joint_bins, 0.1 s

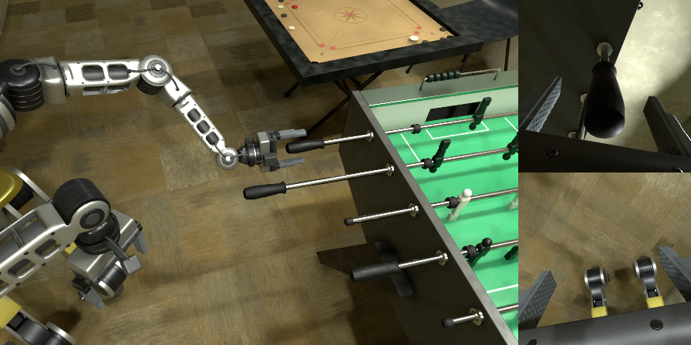R joints 93 10 -80 79 -89 100 -111, 465 3 915, 0 0 -100, 0 -100 0, 110. L joints 68 58 -110 68 -26 -60 -126, 592 571 796, 78 62 0, -7 9 99, 88. Torso joints 300. Camera 844 -186 1575, -30 59 -75, 89 45 0

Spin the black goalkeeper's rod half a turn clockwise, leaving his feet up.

128 128 128 128 128 128 128 255 127 136 128 149 127 114 123 255 128
